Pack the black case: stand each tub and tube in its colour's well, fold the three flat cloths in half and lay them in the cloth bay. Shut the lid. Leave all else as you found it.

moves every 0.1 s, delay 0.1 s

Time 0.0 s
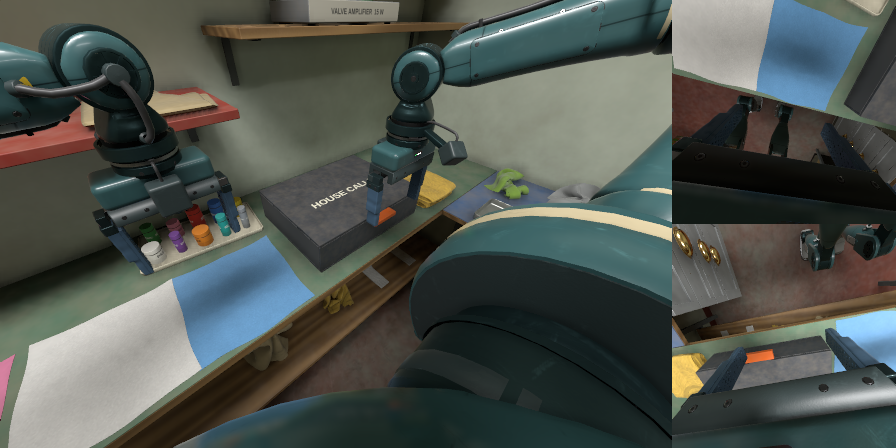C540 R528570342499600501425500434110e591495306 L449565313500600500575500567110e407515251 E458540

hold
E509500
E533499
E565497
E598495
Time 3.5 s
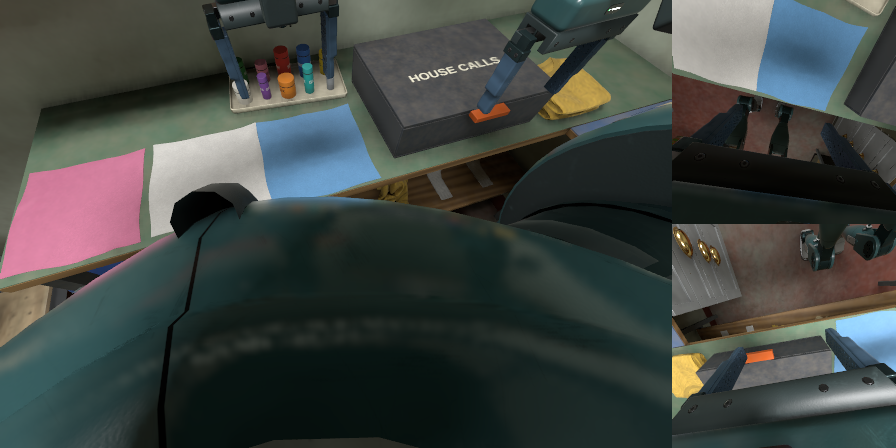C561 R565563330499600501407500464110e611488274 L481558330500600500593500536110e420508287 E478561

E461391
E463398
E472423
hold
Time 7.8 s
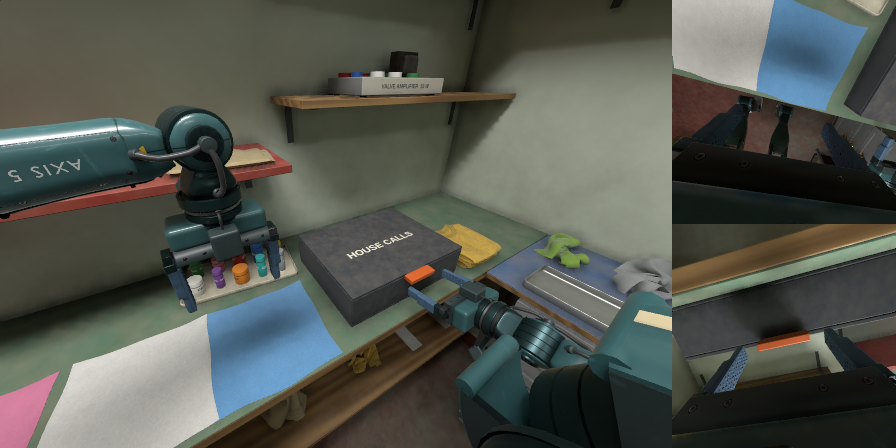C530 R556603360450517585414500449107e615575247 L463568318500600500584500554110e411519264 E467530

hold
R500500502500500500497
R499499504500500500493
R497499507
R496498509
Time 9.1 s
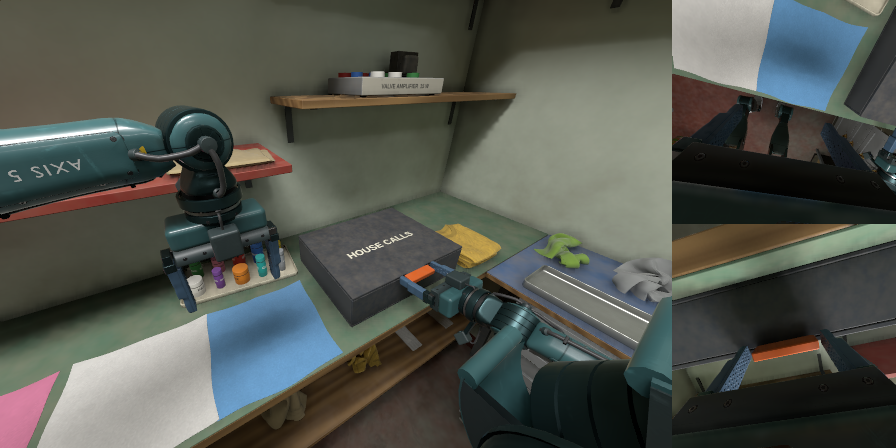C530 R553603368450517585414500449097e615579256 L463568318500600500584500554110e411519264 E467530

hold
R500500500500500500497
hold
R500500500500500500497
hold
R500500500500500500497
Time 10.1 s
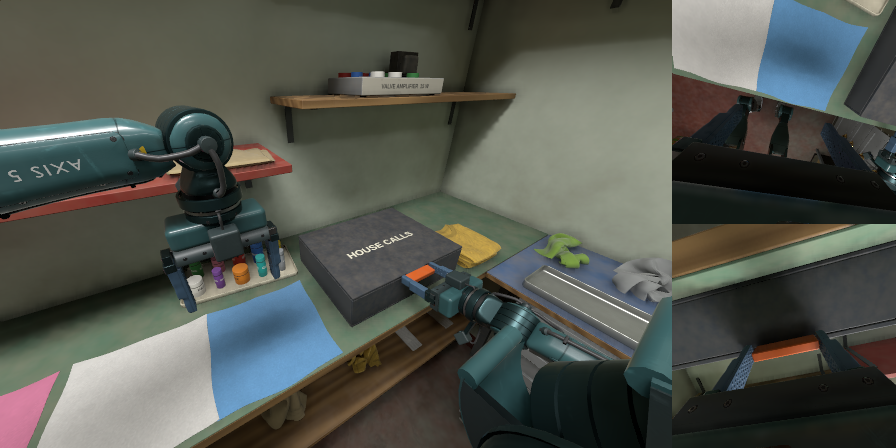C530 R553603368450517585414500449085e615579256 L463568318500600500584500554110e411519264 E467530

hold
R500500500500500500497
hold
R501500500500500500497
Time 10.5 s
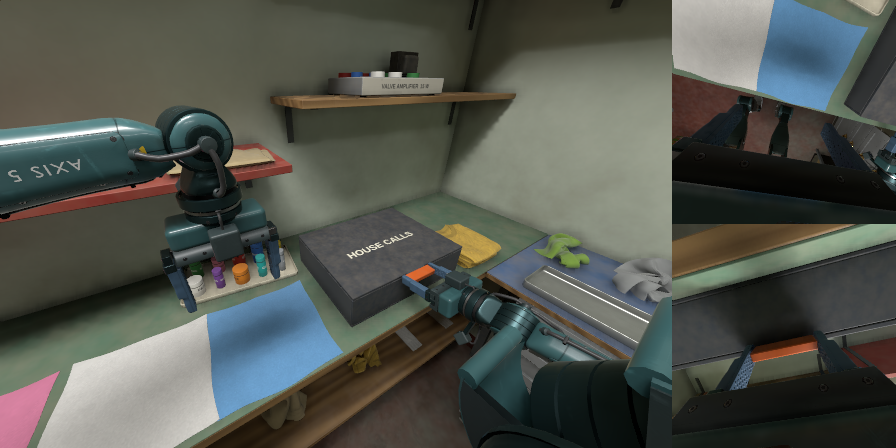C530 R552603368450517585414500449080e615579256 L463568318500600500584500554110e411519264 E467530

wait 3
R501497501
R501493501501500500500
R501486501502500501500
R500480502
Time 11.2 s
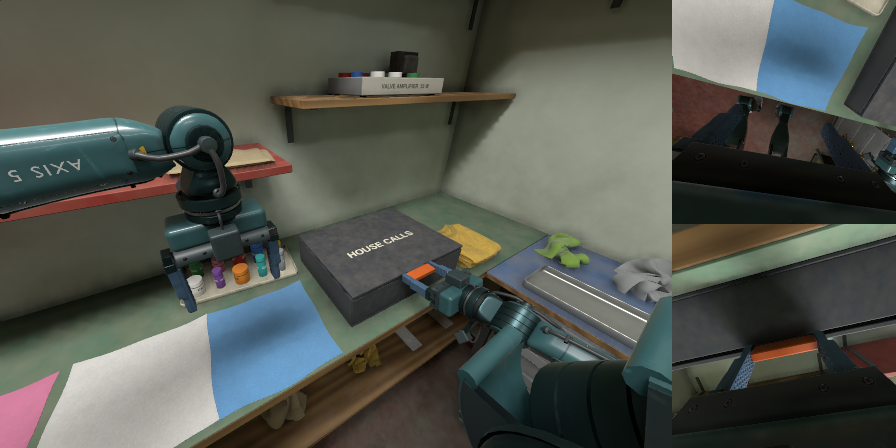C530 R552600368450517585414500450080e615578256 L463568318500600500584500554110e411519264 E467530

R500475503503499501500
R499471504504499502500
R499470505504499502500
R498470506504499502500
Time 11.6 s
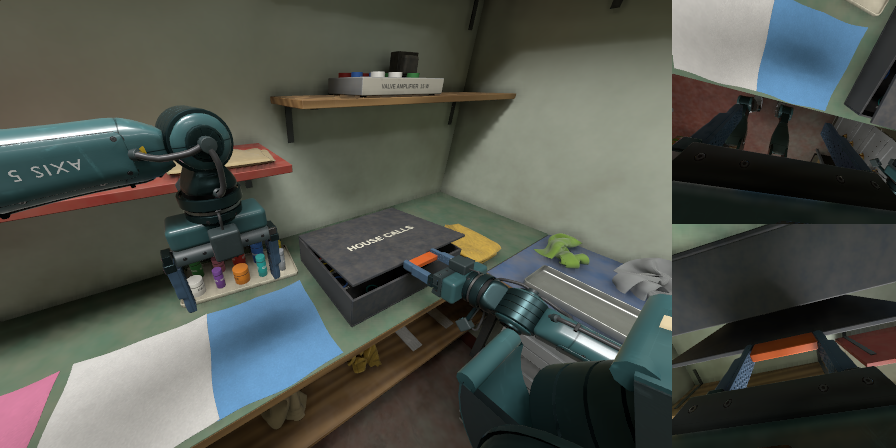C530 R552589369450512586414500449080e617575257 L463568318500600500584500554110e411519264 E467530

R498471507504500502500
R497470508504499502500
R496471509504499502500
R496472510504500502500
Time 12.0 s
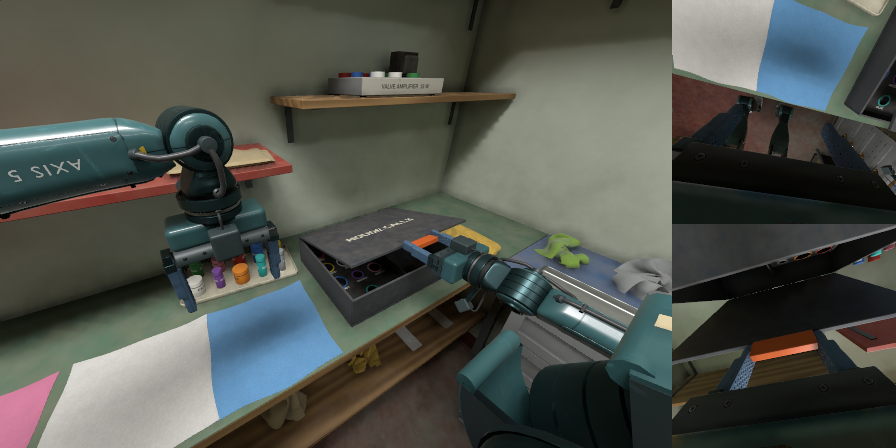C530 R550577371450507586414500450080e618573260 L463568319500600500584500554110e411519265 E467530

R495472511504499502500
R495472512504499502500
R494473513504499502500
R494474514504499501500
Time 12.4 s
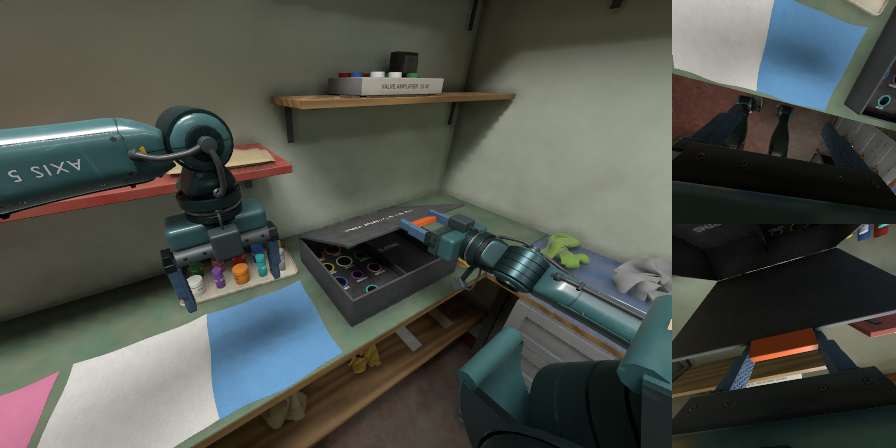C530 R547565376449502586414499449080e618572267 L463568319500600500584500554110e411519265 E467530

R493475515504500501500
R492475516504500502500
R492477517504499501500
R492478517503499501500
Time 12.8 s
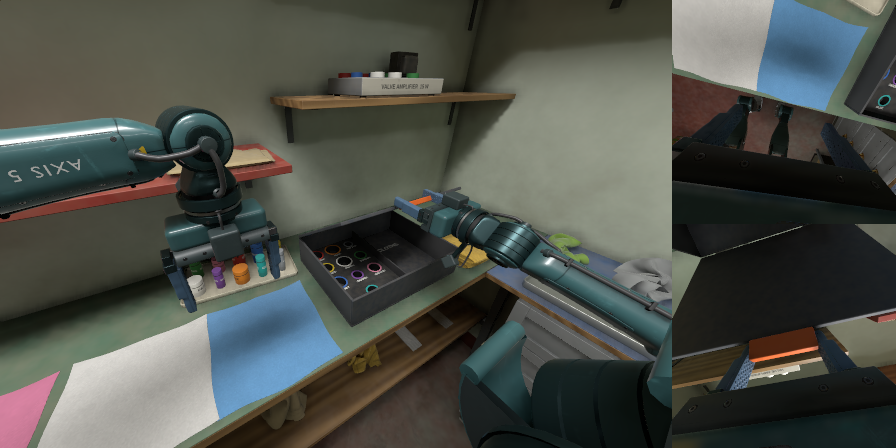C530 R544554382449496586414500449080e617571277 L463568319500600500584500554110e411519265 E467530

R492481516503500501500
R493484515503500501500
R495490511
R497494508502499500500
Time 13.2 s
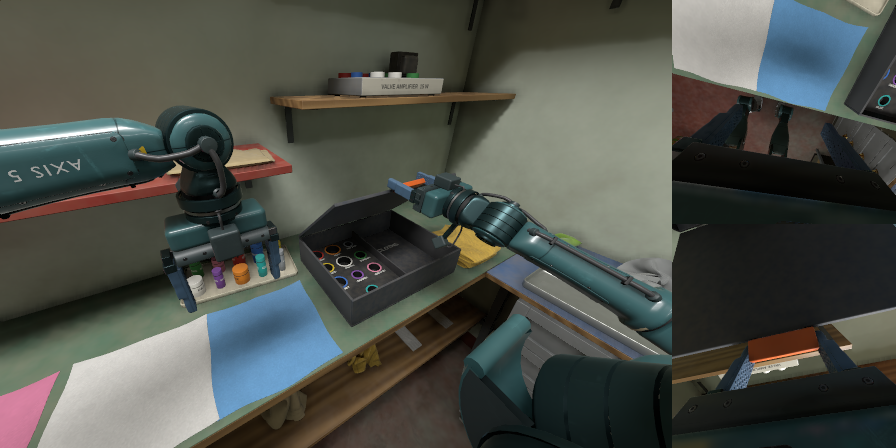C530 R541547387450493586414499450080e616570284 L463568319500600500584500554110e411519265 E467530

R499498505
hold
R500500503
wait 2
R499499504501500500500
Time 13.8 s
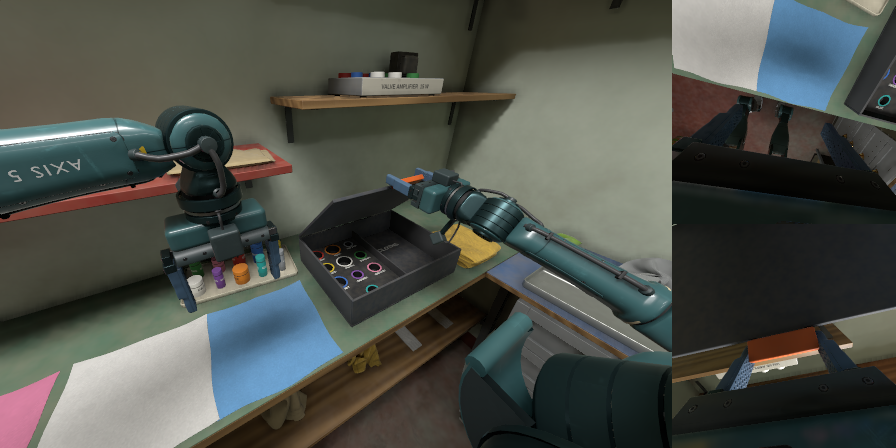C530 R541546387449492586414499449080e616570285 L463568319500600500584500554110e411519265 E467530

R498496506
R496492510502500500500
R494489513
R492486516503499501500
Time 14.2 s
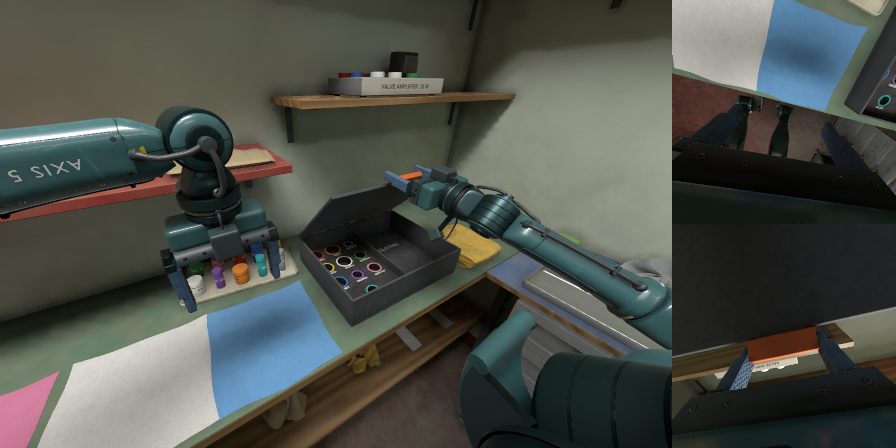C529 R539543390450490586414500450080e615569290 L463568319500600500584500554110e411519265 E467530

R491484518503499501500
R490484520503500501500e494487522
R489485521504500501500e493483523
R489486521504499501500e493481522
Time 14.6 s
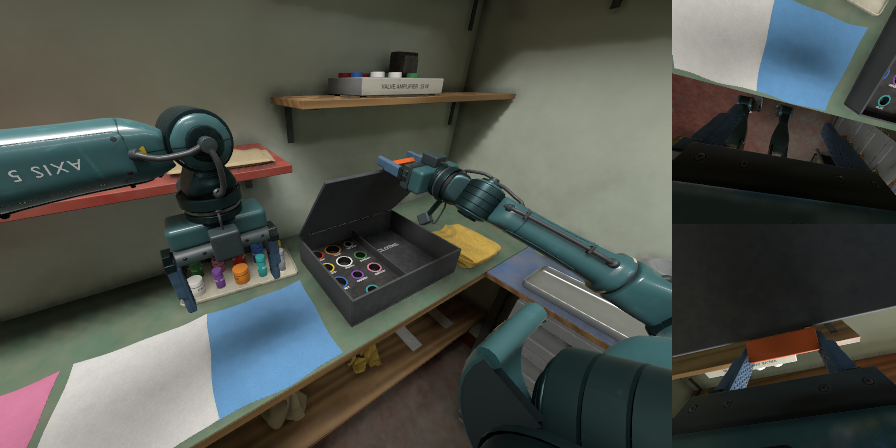C530 R535536397450486586414499450080e612564299 L463568319500600500584500554110e411519265 E467530

R489487522503499501500e493478521
R490489522503500501500e494468519
R490490522503500501500e493460518
R489491523503500501500
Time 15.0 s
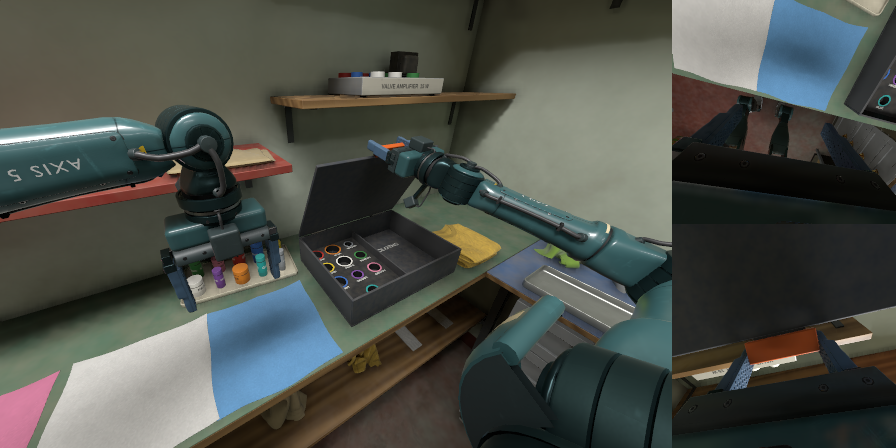C529 R530529405451480585414499450080e610550307 L463568319500600500584500554110e411519265 E467530

R489492524503500501500
R489493524503499501500
R489494524503500501500e482478518
R489495525502500501500e481487518
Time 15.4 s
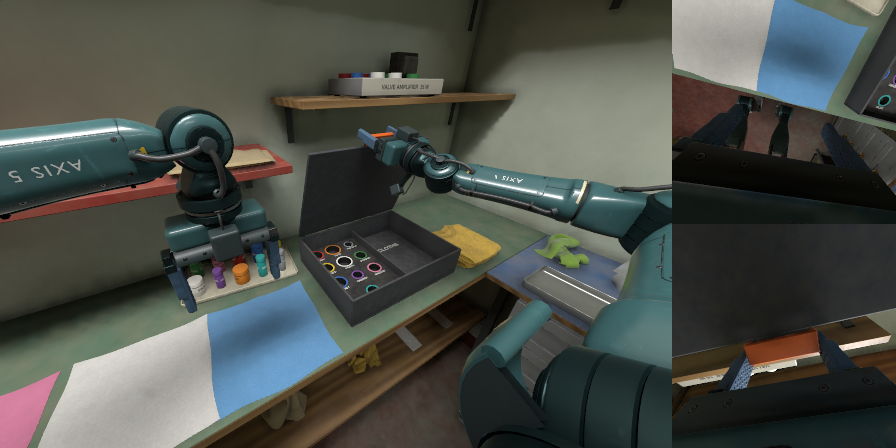C529 R525524414451475584414500449080e603536316 L463569319500600500584500554110e411519265 E467530

R488496525502500501500e480491518
R488497525503500501500e479494518
R489498524503499501500e479498518
R490500522502499501500e481499515
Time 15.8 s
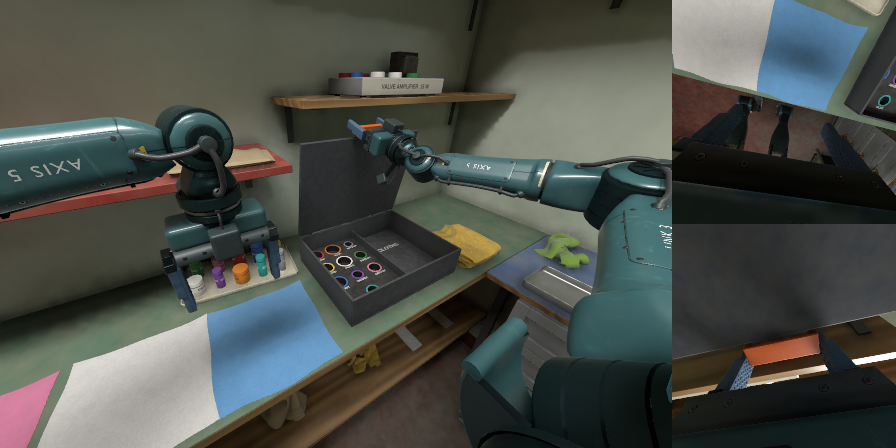C529 R519520424452470582414500450080e594533323 L463568319500600500584500554110e411519265 E467530

R492501519502500501500e483502513
R494502514e489504508
R497503509e494505505
R500504505
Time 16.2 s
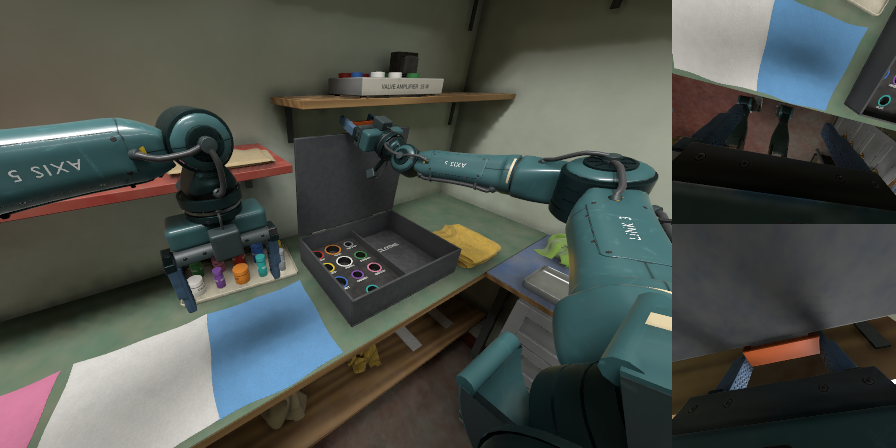C530 R515519431453468582414499450080e588534328 L463568319500600500584500554110e411519265 E467530

R501504503
hold
hold
R501503504
R500502506
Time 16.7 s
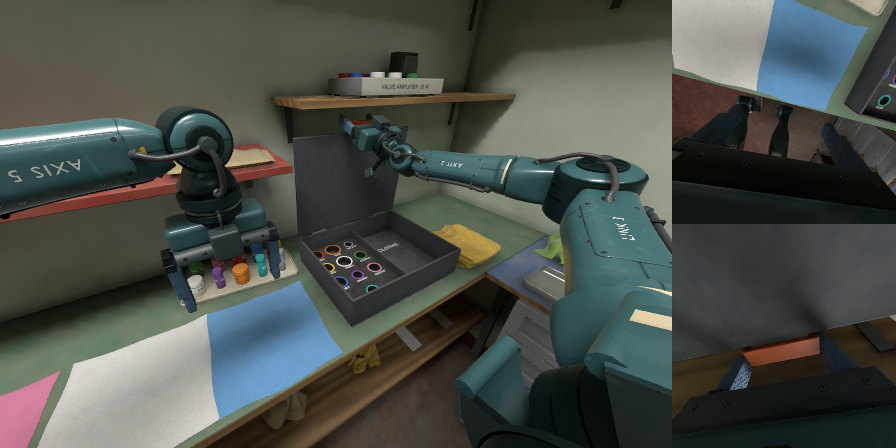C529 R514519431453468582414499450080e587534328 L463568319500600500584500554110e411519265 E467530

R498501508e495505504
R496501511
R494500514501499500500
R493500516
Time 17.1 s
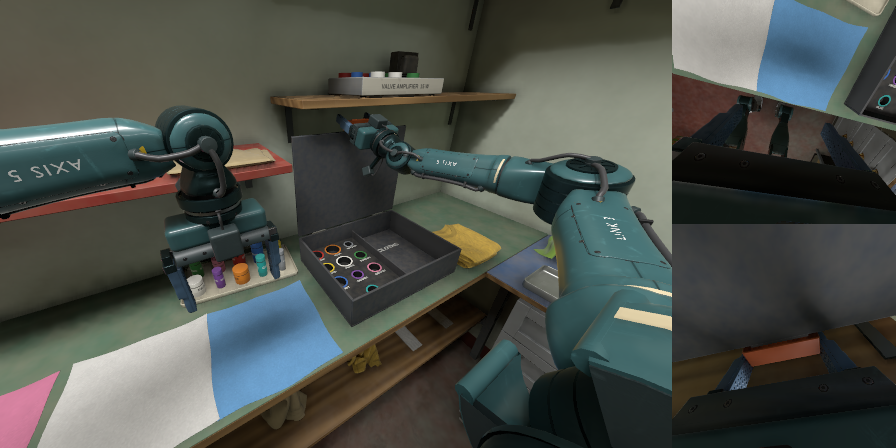C530 R512519435452468582414500449080e583535331 L463568319500600500584500554110e411519265 E467530

R493501517
R493501516
R493501516
R493501516
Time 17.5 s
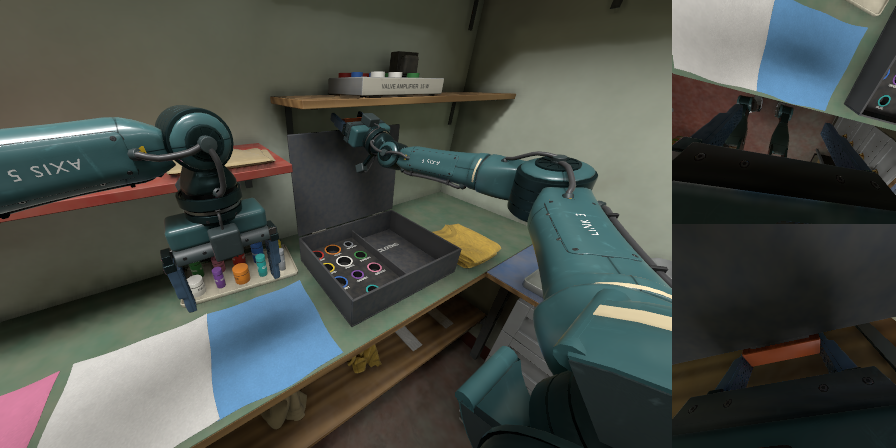C530 R508519441452467581414499449080e575535335 L463568319500600500584500554110e411519265 E467530

R494501515
R495501512e485506506
R497500508e490511505
R499500506e494514503
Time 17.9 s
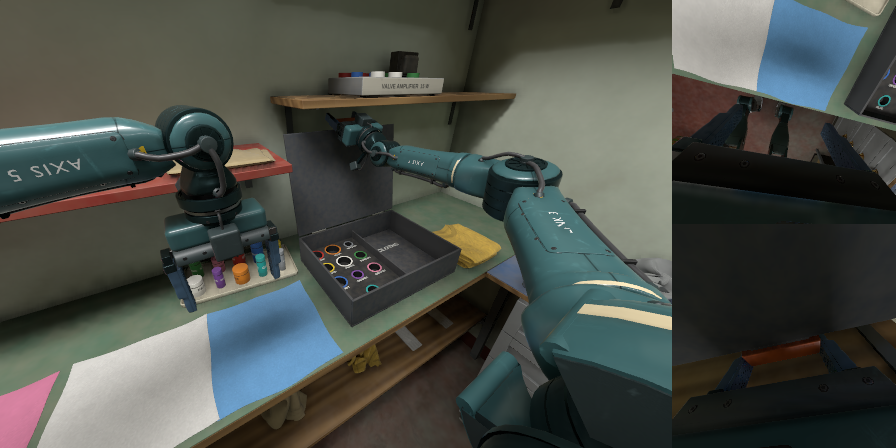C530 R505520447452468581414499449080e569538337 L463568318500600500584500554110e411519264 E467530

hold
hold
hold
hold
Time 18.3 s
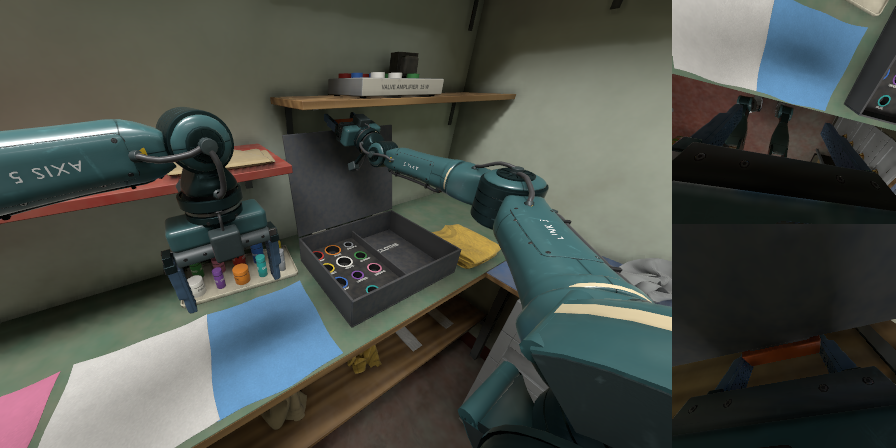C530 R504520448452468581414499449080e568541338 L463569318500600500584500554110e411519265 E467530

R503499501501501500520
hold
R501500500
hold
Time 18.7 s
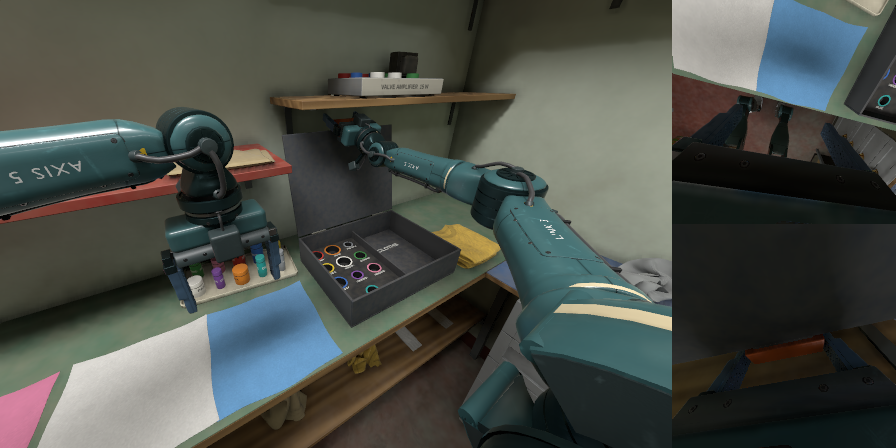C530 R505520448452467582414500450100e568541338 L463569318500600500584500554110e411519264 E467530

hold
hold
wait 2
R501501497 L498500498
R504503492 L495501495
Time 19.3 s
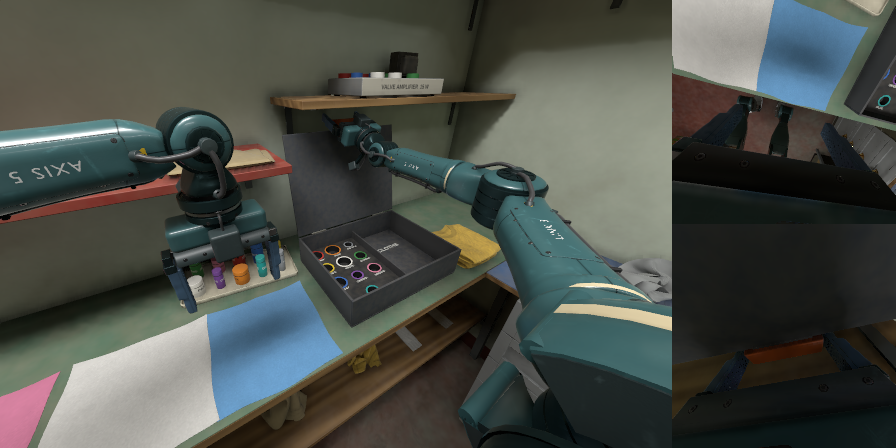C530 R505520448452467582414500450100e569541337 L462569318500600500584500554110e411519264 E467530

R508505486 L491501490
R511507482 L487502486
R514510477500499499500 L484502483
R516512473500500498500 L482502480
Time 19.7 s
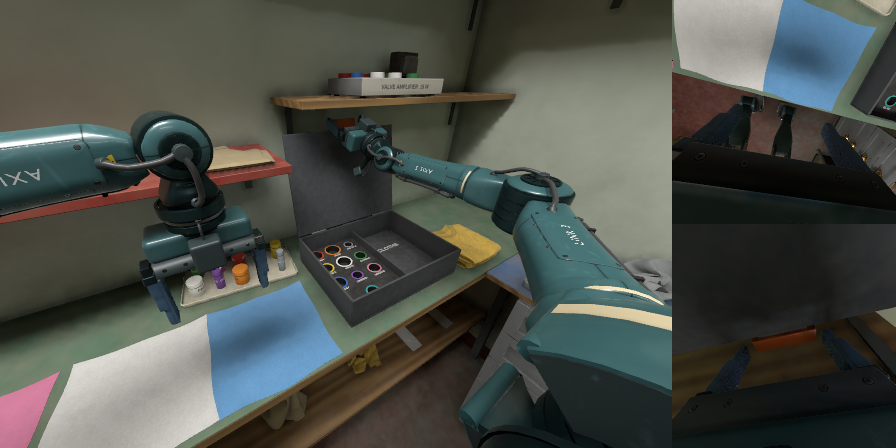C530 R510523440452467581414500449100e579543333 L457570313500600500584500554110e404519260 E467530

R517514471499501496500 L481502479
R517515469499501494500 L480502480
R519518468499501490500 L480502480
R519520469499502487500 L481502479
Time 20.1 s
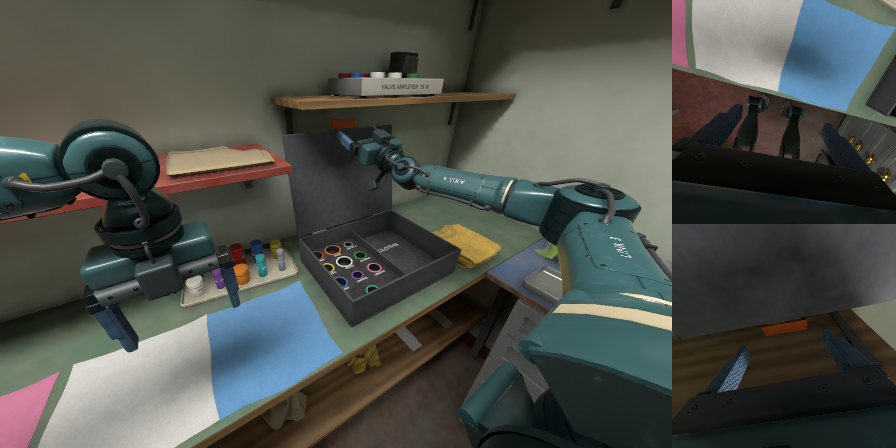C530 R518531427451474583413508451100e594543324 L448571304500600500584500554110e395520251 E467530

R518519470500502485500 L481502479
R515517474501501484500 L480503480
R511513480502501484500 L480503480e485501477
R508511484502501483500 L481502480
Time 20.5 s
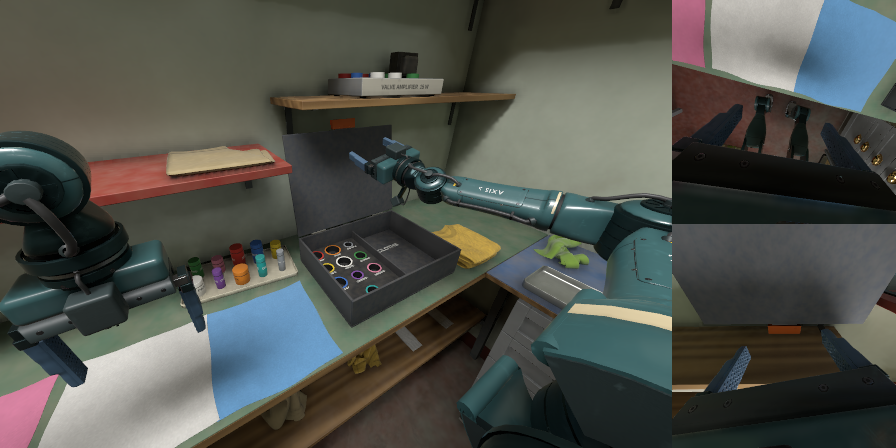C530 R525538415449485584416528454100e604545314 L440572294500600500584500554110e387521242 E467530

R506509486503500482500 L481502480
R506507487504500482500 L481502480
R505507488504500482500 L481502480
R505507489504500482500 L480502479
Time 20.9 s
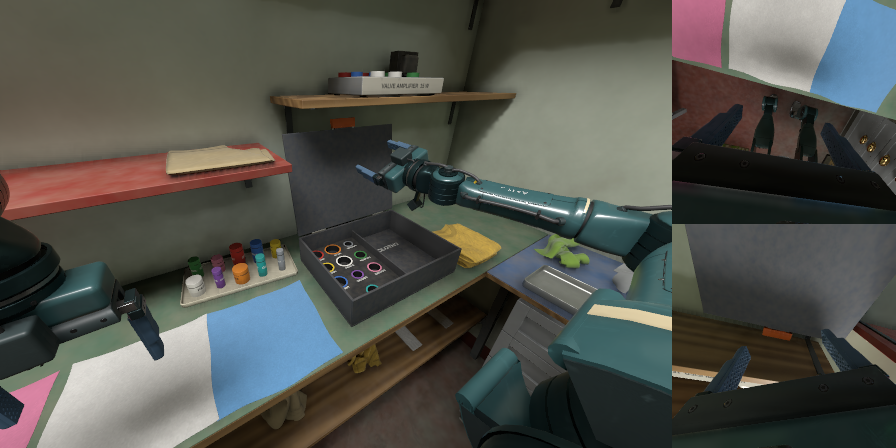C530 R527541409447495584426552456100e609546309 L431572286500600500584500554110e380523231 E467530

R505507489504499482500 L481503480
R506507489504499482500 L481503480
R506508489504500482500 L480502480e492503472
R506508488504500482500 L480502480
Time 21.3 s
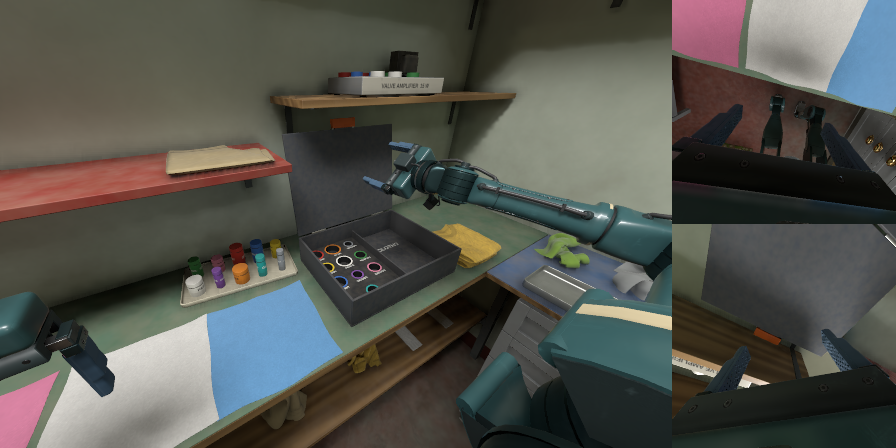C530 R530545404446505584444572459100e611547304 L422573277500600500584500554110e375526218 E467530

R506507488504499482500e505502490 L481502480
R506507489504499481500e505503491 L481502479
R505507489504499482500e504502493 L481502480
R505507489504498483500 L481502480
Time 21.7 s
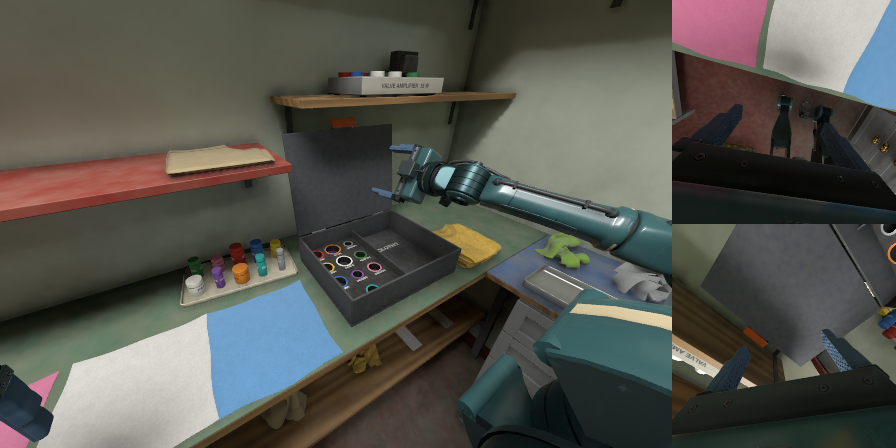C530 R532547399448515584466587463100e614547300 L414574268500600500584499554110e373529205 E467530

R505507490504497483500 L481503479
R504507490504495483500 L481503480
R504507490503494483500 L482502482
R504507489503494483500 L485501485
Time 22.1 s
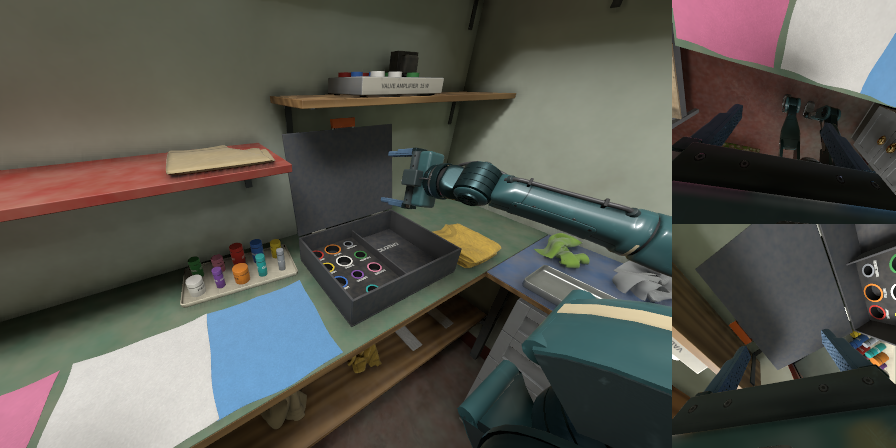C530 R534551394448524582492594467100e616547297 L406575259501600500584499554110e373533193 E467530

R503507489503494483500 L490501489
R504506490503494483500 L494501493
R504507490503494483500 L497501497
R504507490503494483500e503501495
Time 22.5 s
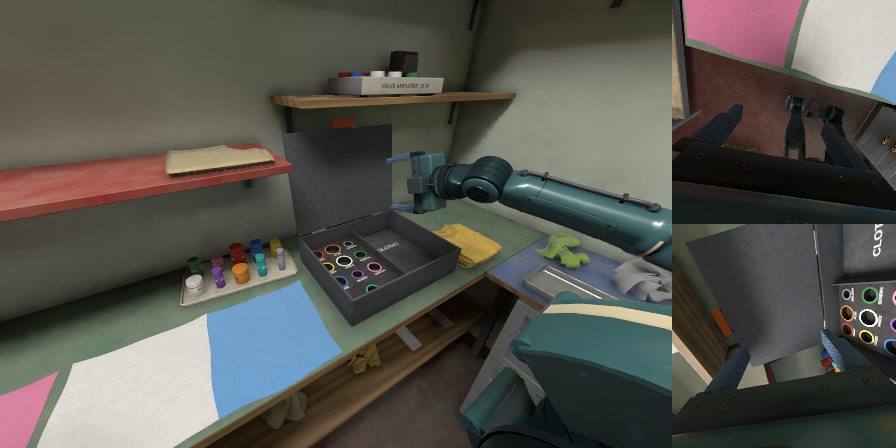C530 R536554390448535578519594471100e617545294 L402576256500600500584500554110e373535188 E467530

R504507490503494483500e502501496
R505506490503494484500e502500496
R505507490503493484500e502500496
R504507490503493483500 L500500500
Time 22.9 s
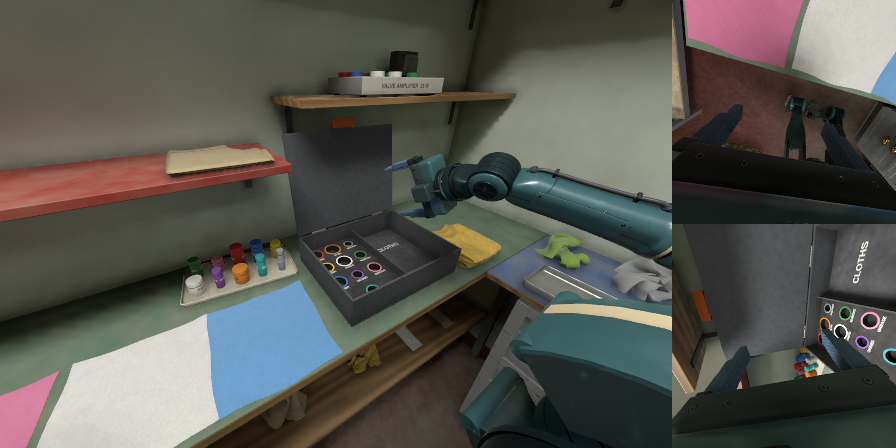C530 R538557385451544575545587479100e618546292 L402576256500600500584500554110e373535188 E467530

R504506490503494483500
R505506490503494484500
R504506490503492485500
R504506490503491485500
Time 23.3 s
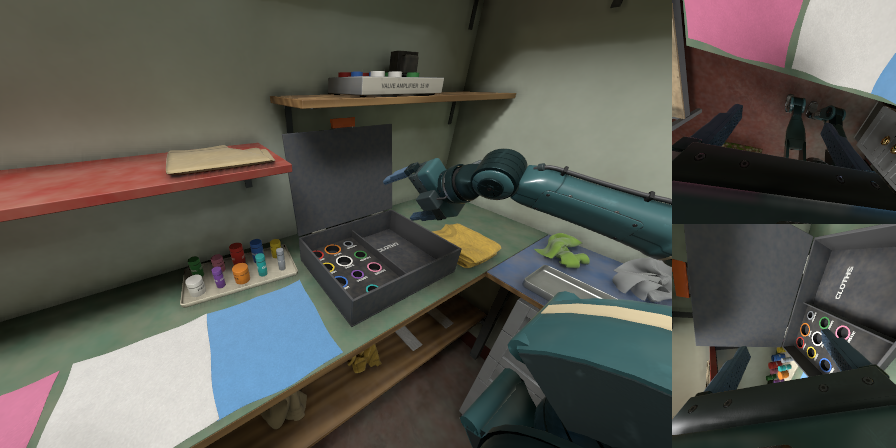C530 R539559381455552572567573488100e618545291 L402576256500600500584500554110e373535188 E467530

R503506491503490485500
R502505491503489486500
R502505491502489486500
R502505491502489486500
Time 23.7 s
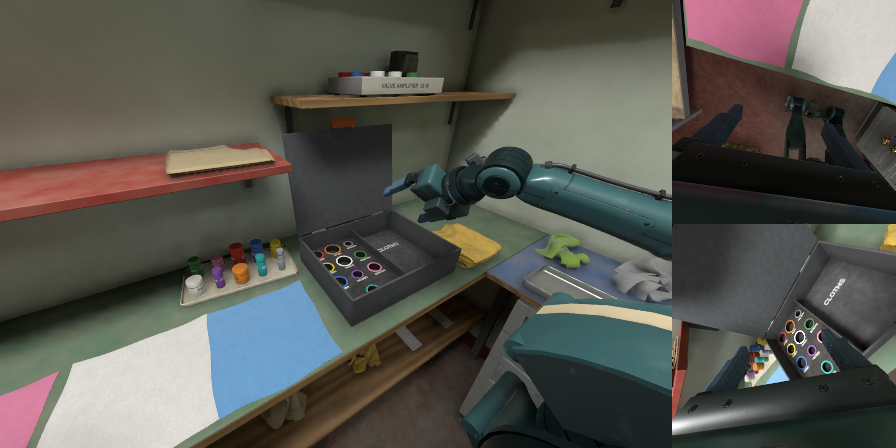C530 R540562376457560568583556503100e619544289 L402576256500600500584500554110e373535188 E467530

R502505491503488487500
R502505490503488487500
R503504490502489486500
R503505491502489486500
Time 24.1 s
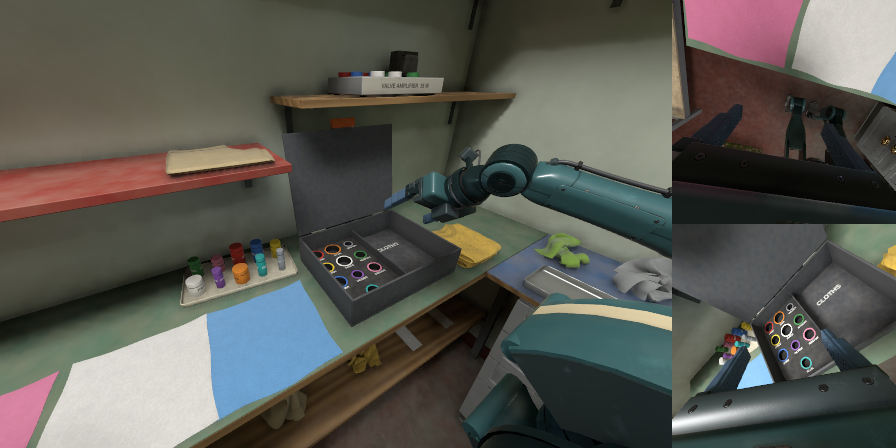C530 R541564372459566563590537520100e619544288 L402576256500600500584500554110e373535188 E467530

R502505491502488486500e501503501
R503504491502489486500
R503505491503489487500
R503505491503489487500
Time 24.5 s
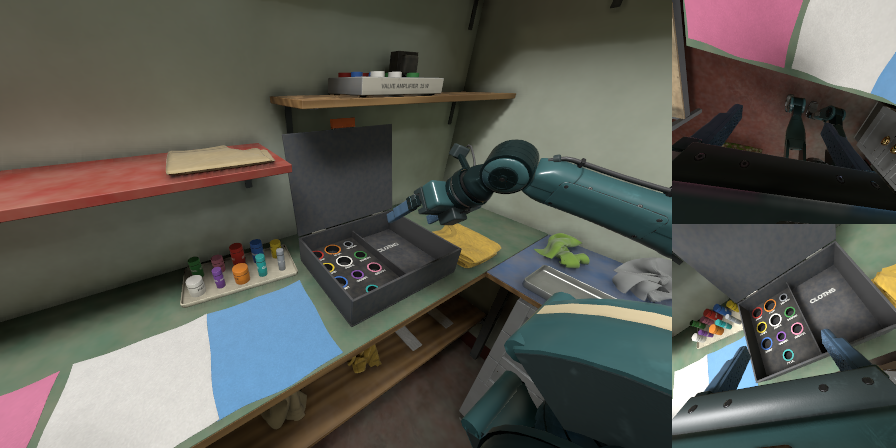C530 R543566368463572558591517537100e619544288 L402576256500600500584500554110e373535188 E467530

R503504492502490488500
R502503494501491490500
R501503496501494493500
R500502497501496495500
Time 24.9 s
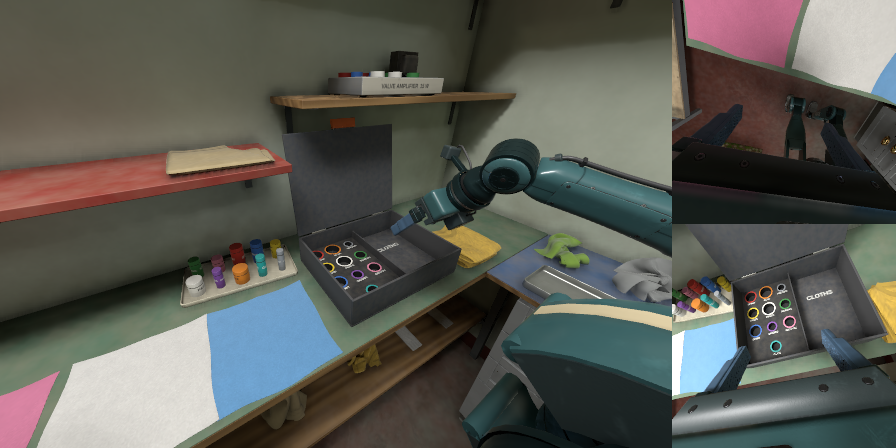C530 R543568365467576556587502549100e619544289 L402576256500600500584500554110e373535188 E467530

hold
hold
R501500500
hold
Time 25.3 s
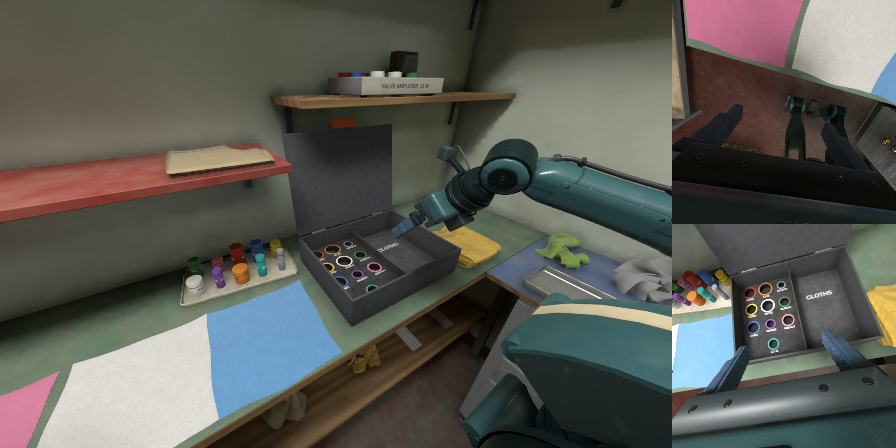C530 R544568365467577555586500551100e619544289 L402576256500600500584500554110e373535188 E467530

R500500500 B501500500
B509504500
B522511500
B535517500
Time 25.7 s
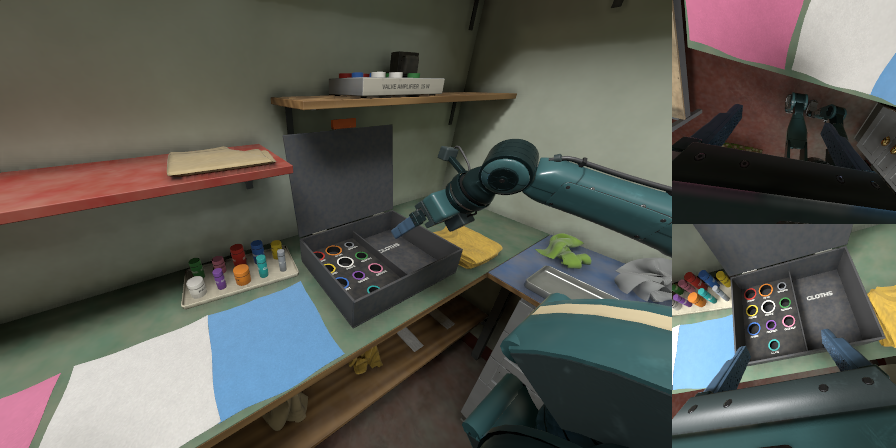C529 R543568365467576556586500551100e618544289 L402575256500600500584500554110e372535188 E467530

B541520500
B539518500
B530514500
B515507500
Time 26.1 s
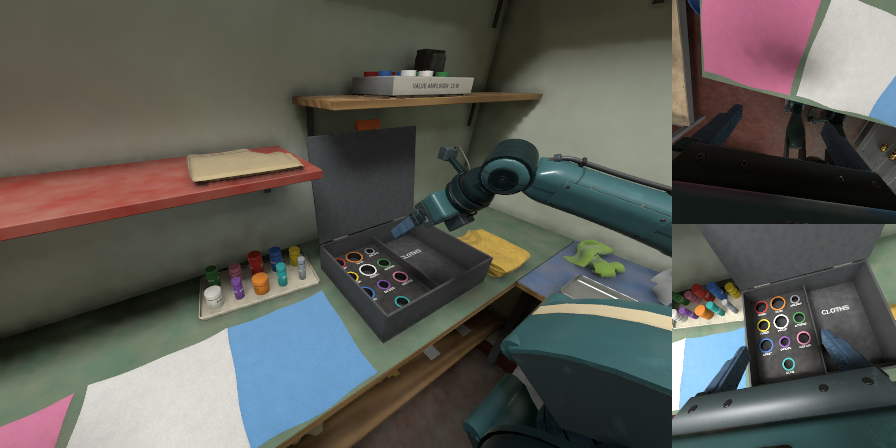C530 R544568365468577555586500551100e619544288 L403576256501600500584500554110e374535188 E467530

hold
hold
hold
hold
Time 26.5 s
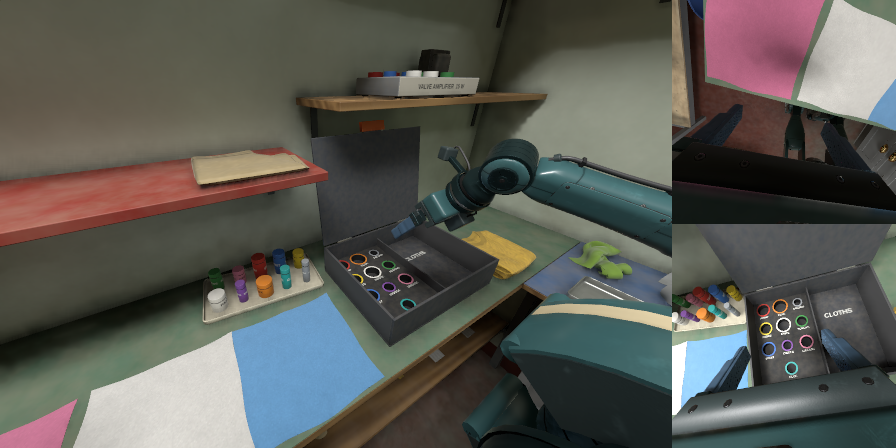C530 R544568365467577555586500551100e618544289 L402576256500600500584500554110e373535188 E467530

hold
hold
hold
hold
R496502501500500500497
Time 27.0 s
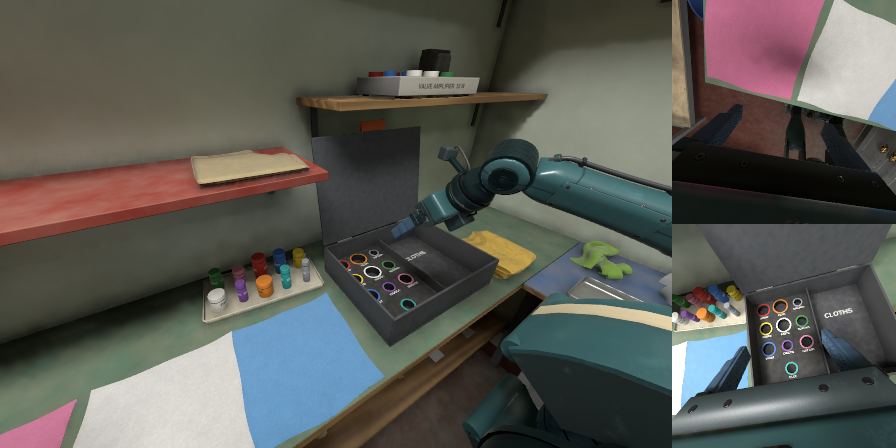C530 R544568365467577555586500551100e619544289 L402576256500600500584500554110e373535188 E467530

R491505502500500500491
R484509503499501499500
R477513504499502499491
R470516505499502500500
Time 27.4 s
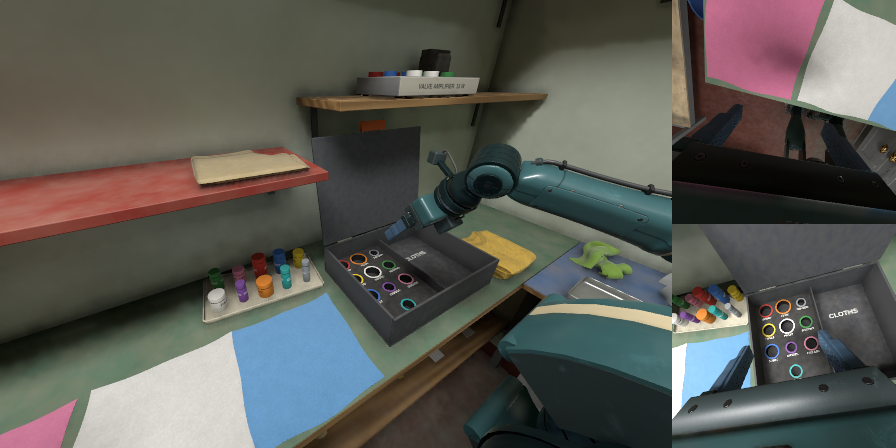C530 R537572366469577555587500549082e616543296 L402576256500600500584500554110e373535188 E467530

R466519506499502500489
R465520507499502499500
R464519507498502499489
R464519506498502499500
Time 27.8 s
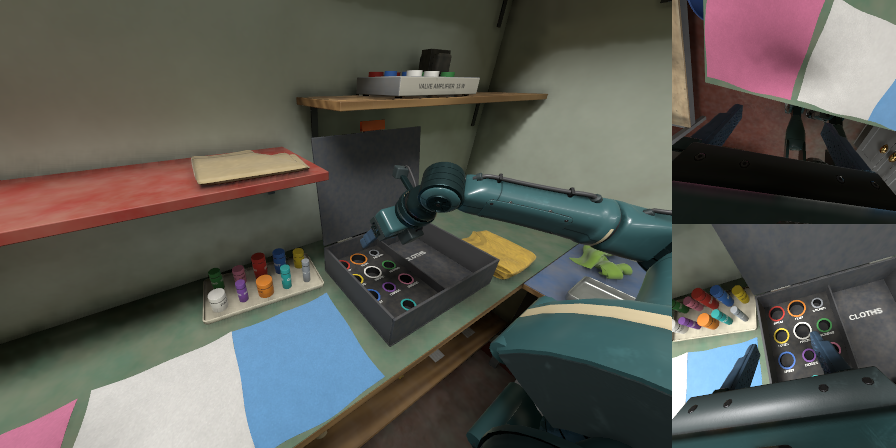C530 R521580369471579554588500547063e606545312 L402576256500600500584500554110e373535188 E467530

R464520507499502499490
R464520507499502499500
R464520507499502499490
R465519506499502500500
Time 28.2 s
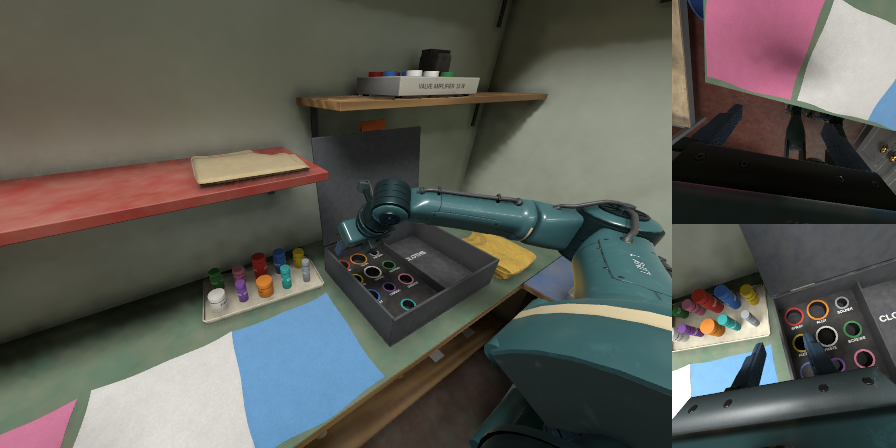C530 R505589373474581553590500544044e592550325 L402576256500600500584500554110e373535188 E467530

R465519507499502500494e468506521
R467518508499501499500e466506519
R470516508
R474516509500501500500
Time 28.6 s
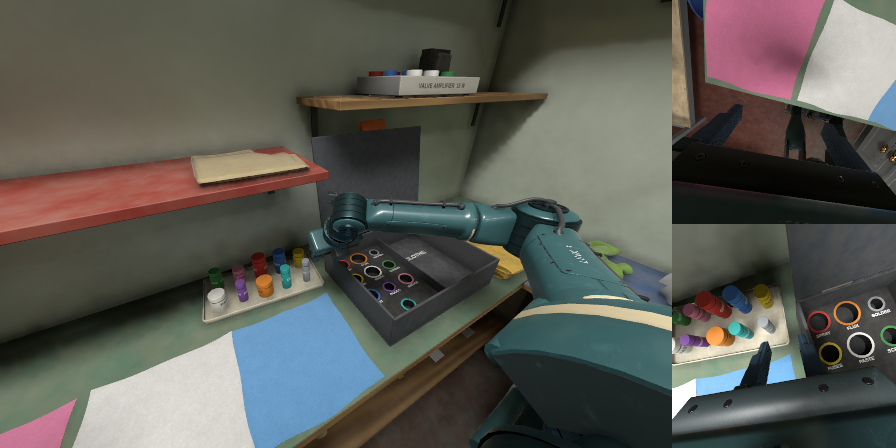C530 R491597376476582552591500542038e578553334 L402575256500600500584500554110e373535188 E467530

R477514510
R481512509500500500500
R486509508
R491506506
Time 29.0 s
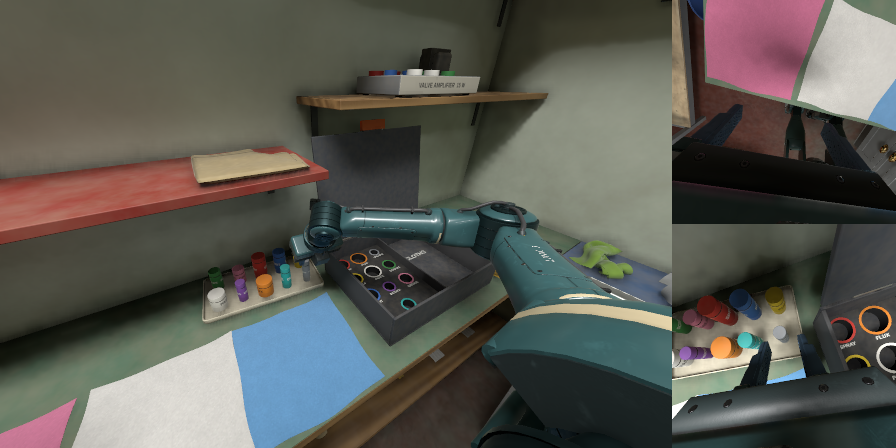C530 R482602380477582552591500541038e569556337 L402575256500600500584500554110e373535188 E467530

R494504503
R497502502
hold
hold
